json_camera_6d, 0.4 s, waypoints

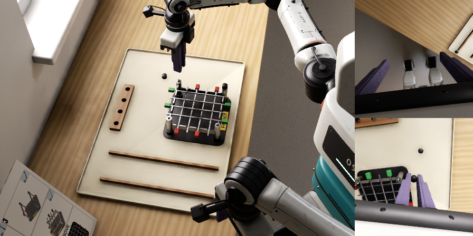R 6 -160 1560, 3 59 80, 45 -73 52, 15. L 125 256 1047, 4 60 80, -44 -71 55, 128. Camera 1260, -4 -60 -80
{"right": {"position": [0.006, -0.160, 1.560], "rotation": [-0.894, -0.341, 0.289, 0.446, -0.730, 0.519], "gripper": 0.015}, "left": {"position": [0.125, 0.256, 1.047], "rotation": [-0.896, 0.376, -0.236, -0.442, -0.709, 0.549], "gripper": 0.128}}

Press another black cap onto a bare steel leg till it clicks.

{"right": {"position": [0.003, -0.129, 1.528], "rotation": [-0.894, -0.336, 0.295, 0.445, -0.727, 0.522], "gripper": 0.000}, "left": {"position": [0.125, 0.255, 1.047], "rotation": [-0.896, 0.376, -0.237, -0.443, -0.709, 0.548], "gripper": 0.128}}
